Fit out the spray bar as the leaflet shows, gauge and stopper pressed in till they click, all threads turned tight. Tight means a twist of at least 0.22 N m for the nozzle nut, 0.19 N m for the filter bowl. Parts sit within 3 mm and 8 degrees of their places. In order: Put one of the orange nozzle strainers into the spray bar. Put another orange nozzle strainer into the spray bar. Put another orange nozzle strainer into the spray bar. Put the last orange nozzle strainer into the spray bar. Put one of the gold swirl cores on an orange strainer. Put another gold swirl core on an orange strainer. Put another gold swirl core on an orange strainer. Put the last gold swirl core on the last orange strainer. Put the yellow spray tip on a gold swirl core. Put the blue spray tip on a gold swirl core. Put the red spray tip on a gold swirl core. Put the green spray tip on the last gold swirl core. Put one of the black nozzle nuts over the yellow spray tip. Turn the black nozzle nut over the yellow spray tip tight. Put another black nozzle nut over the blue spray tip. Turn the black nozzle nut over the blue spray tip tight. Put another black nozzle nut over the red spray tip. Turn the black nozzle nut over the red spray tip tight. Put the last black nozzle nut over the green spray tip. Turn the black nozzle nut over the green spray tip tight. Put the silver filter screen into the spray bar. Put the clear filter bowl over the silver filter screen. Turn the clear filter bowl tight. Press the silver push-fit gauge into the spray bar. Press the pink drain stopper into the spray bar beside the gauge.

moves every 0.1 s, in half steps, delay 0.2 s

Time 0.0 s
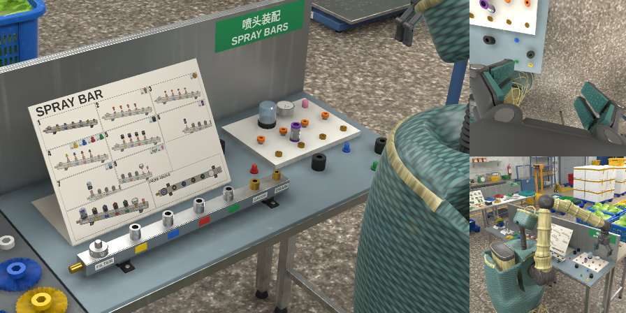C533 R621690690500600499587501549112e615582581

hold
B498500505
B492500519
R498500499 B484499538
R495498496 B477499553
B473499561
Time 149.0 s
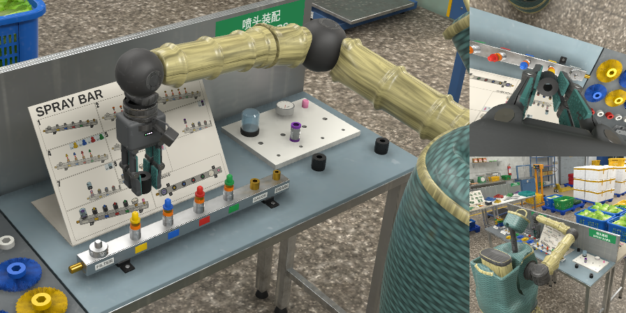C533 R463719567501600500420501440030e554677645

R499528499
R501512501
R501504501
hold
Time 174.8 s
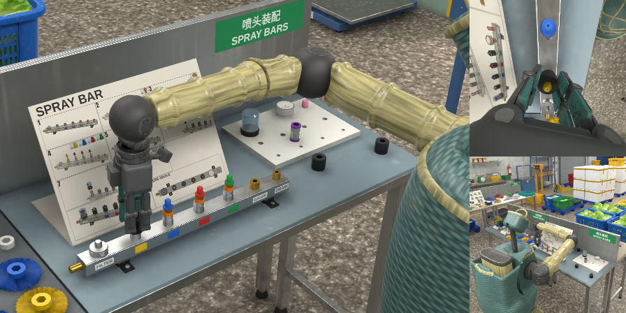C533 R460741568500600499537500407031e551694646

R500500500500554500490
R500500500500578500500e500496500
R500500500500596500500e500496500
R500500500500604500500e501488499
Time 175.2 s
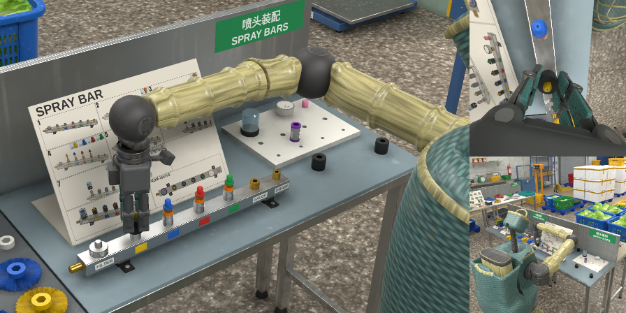C533 R460741568500600500517500401030e551693646

R500500500500606500500e501488499
R500500500500604500500e501490499
R500500500500604500500e500492500
R500500500499606501500
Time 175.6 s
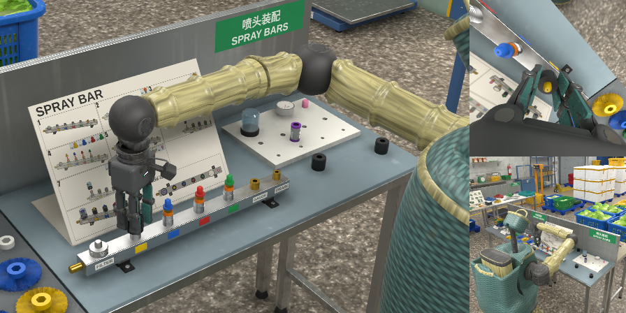C533 R460741568500600500445500416030e551691645

R500500500499606501500e501488501
R500500500499604501500e503490500
R499500499499604501500e501490499
R499500499500606503500e503488500
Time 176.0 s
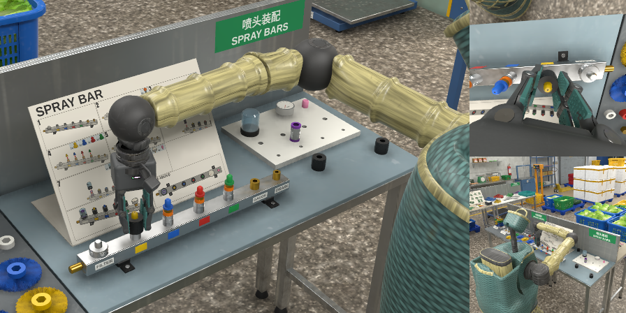C533 R460741568500600500402500479030e551689645

R499500499500606503500e503486500
R499500499500604503500e503484500
R499498499500598503500e503484500
R499498499500562503500
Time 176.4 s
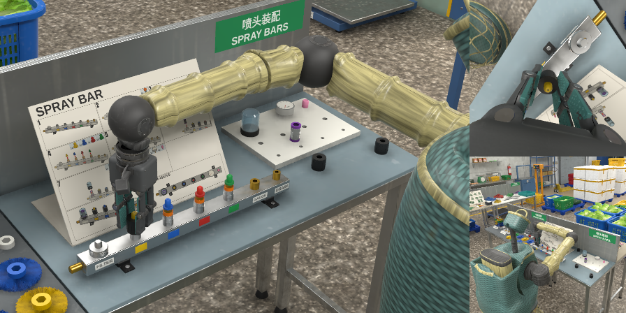C533 R460741568501600500416501554030e552686645

hold
hold
hold
R499498499500544503500e501494501
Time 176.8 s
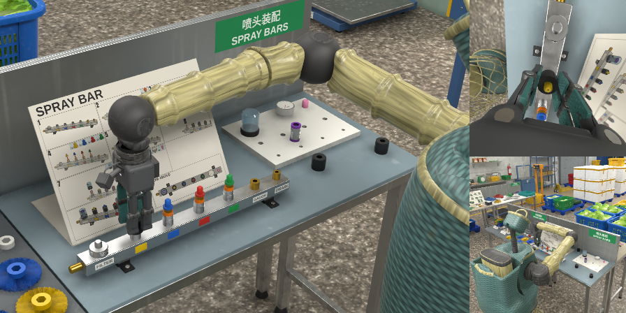C533 R460741568501600500449501586030e552684645

R499498499500586503500e503486500
R499498499500604503500e501484499
R499498499500604503500e503480497
R497498500501604501500e503480497
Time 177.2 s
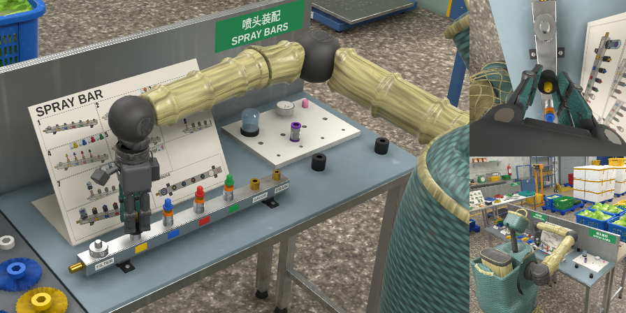C533 R460741568501600500478501597030e552683645

R497498500501606501500
R497498500501606501500e504474496
R497498500501606501500e504476496
R499498501501604501500e502476494
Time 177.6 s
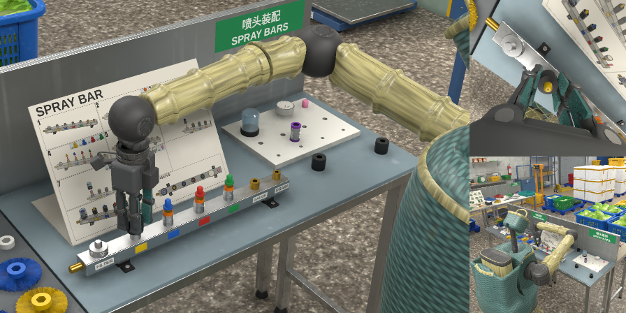C533 R460741568501600499553500585030e552679644

R499498501501604501500e502474494
R499498501501604501500e502476494
R499498501501602501500
R500498500501576501500e504474493
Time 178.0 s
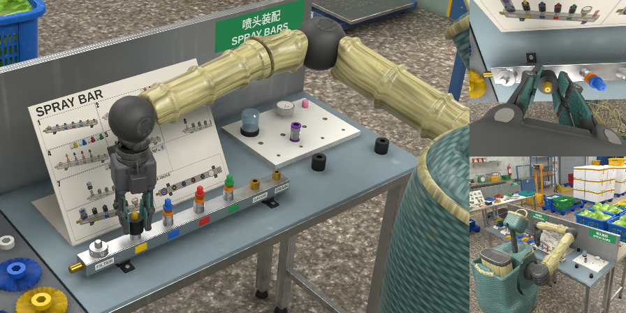C533 R460741568500600499597500524030e553674643

R499498499501546501490
R499498501500522500500
hold
hold
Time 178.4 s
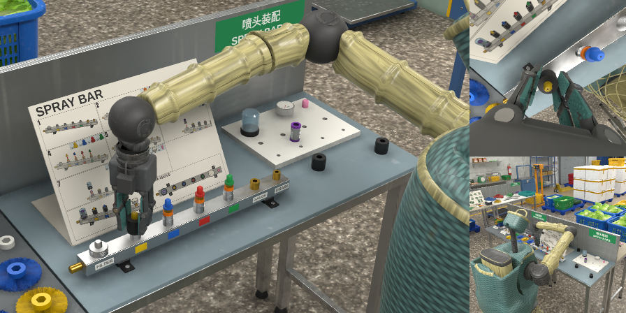C533 R460741568500600500596500472031e553670642

hold
hold
R499498501501516501500e500498500
R499498501501526501500
R500498500500522500500
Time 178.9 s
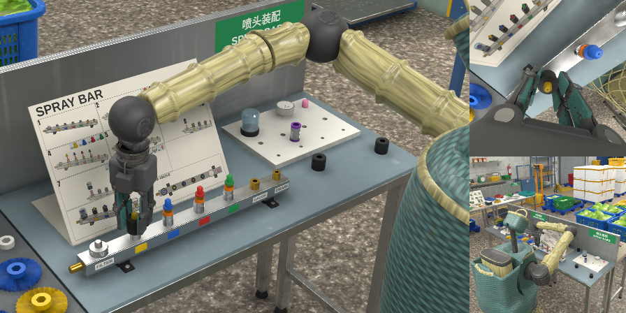C533 R460741568500600500595500469030e554670642

hold
hold
R500498500499504501522
hold
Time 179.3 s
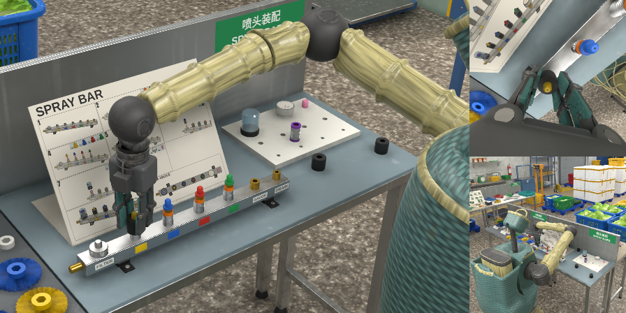C533 R460741568500600500591500458030e553669641

hold
hold
R499498499
R500490500
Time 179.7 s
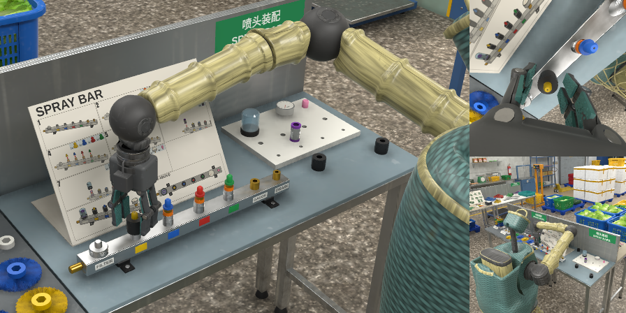C533 R460741568500600499590500457052e554669642

R500480500
R500460500e503486497
R504444501501498499500e507480498
R518442513500492500500e522472511
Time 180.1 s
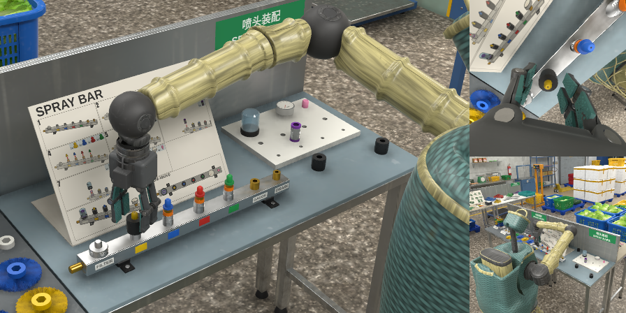C533 R460738568500600500590500457052e554667642

R536450529500486500500e537476530
R558468552500480500500e556486555
R575486566500478500500e569496569
R584498574501476499500e580504576
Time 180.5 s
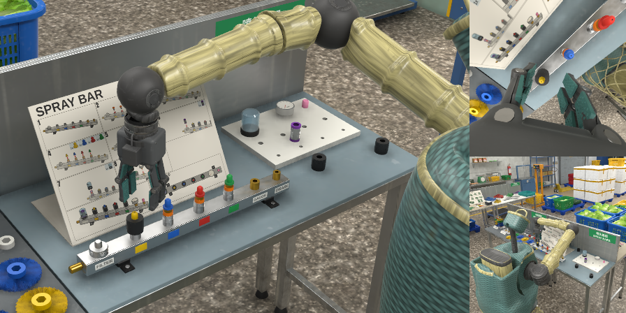C533 R465727572500600500593500463052e559662644

R585504573501476499500e582510573
R585508573500474497500e585512570
R585510573500474497500e588514567
R585508573500474497500e590516564
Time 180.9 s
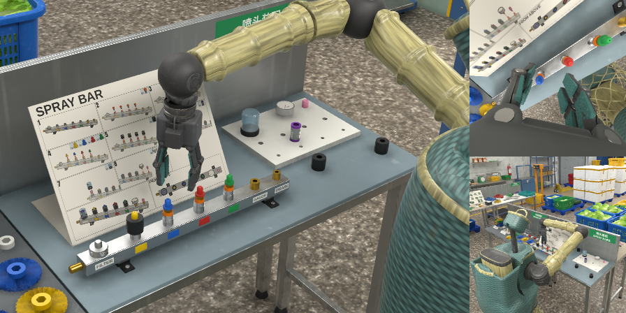C533 R483726588499600500598501481052e575663660

R585508573500474497500e594518560
R585508573501474499500e598518555
R585510573501474499500e599522551
R585508573500472497500e603520546
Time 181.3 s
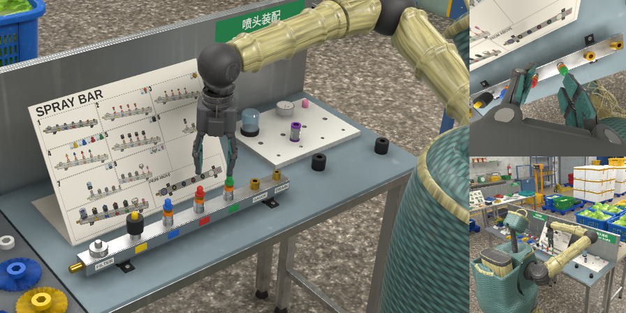C533 R501728603499600500600501500052e595666674

R584508574500472497500e605524542
R584508574501474499500e607524536
R584510571501474499500e607526530
R584510571500474497500e611526526
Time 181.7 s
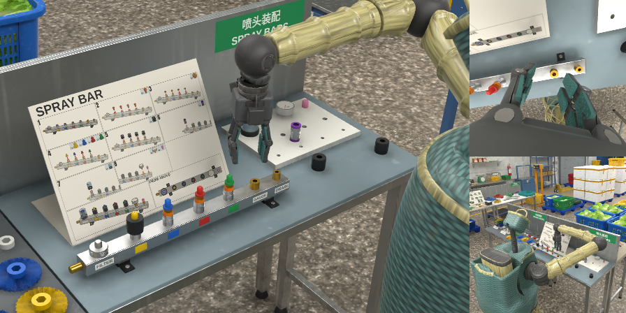C533 R519730619499600500598501520052e617671684

R584508571500474497500e610528520
R585508573501474499500e613528514
R585508573501474499500e611528507
R584514571501474499500e612530503
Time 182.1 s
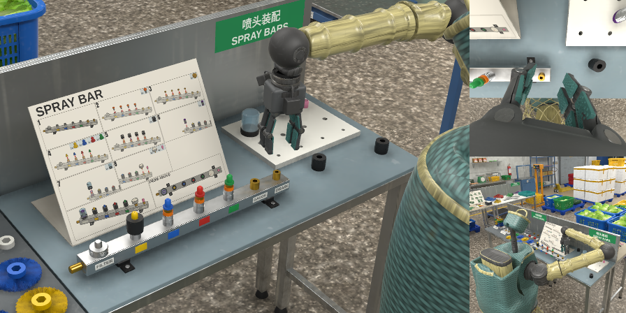C533 R538732634500600500592501539052e641676689

R581522569501476499500e609532498
R572536561501476499500e597536496
R558550552500478497500e579540495
R535552533500488497500
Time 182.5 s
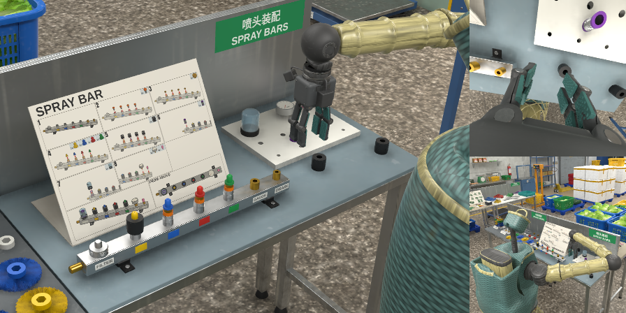C533 R556735650499600500583501555052e666683690

R516542515501496499500
R504526501
R501512499
hold
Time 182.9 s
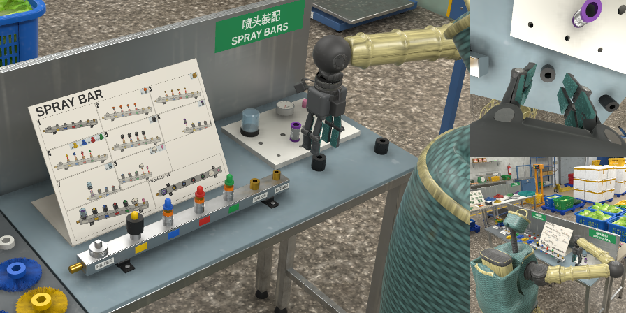C533 R563746656500600500578500562052e677690689

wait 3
R499500499
hold
R499500499
hold
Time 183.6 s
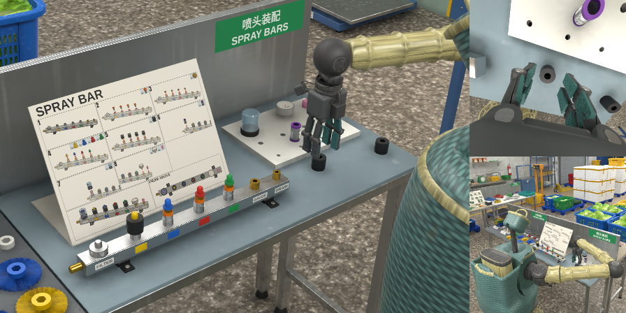C533 R563746656500600500578500562052e678690689

hold
R499510499
R499520499
R500532500
R500540500
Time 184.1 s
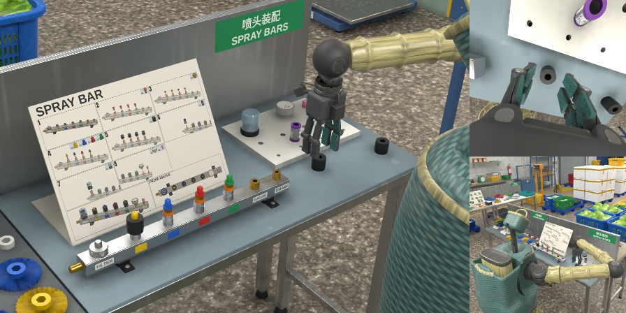C533 R562748655500600500578500562052e677690689

R500538500
R500530497499500501500e501520501
R501518499
R500510500500500500472
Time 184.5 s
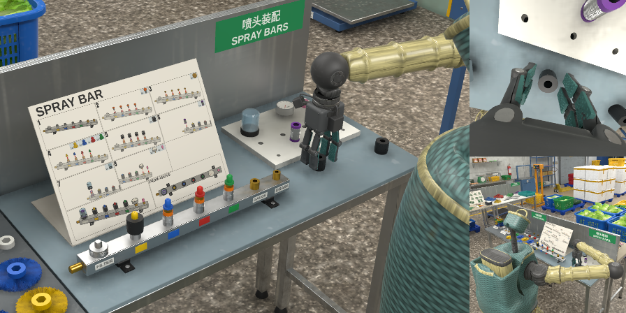C533 R562756656500600500578500562052e677692689

hold
hold
hold
R500498500
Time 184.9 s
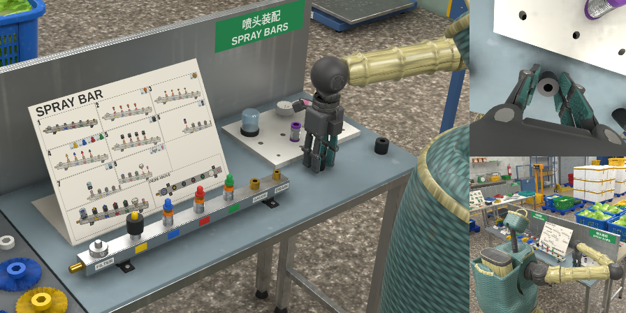C533 R562758656500600500578500562031e677694690

R500494500
R500486497
R500472497500500500490
R496454496
R485434487
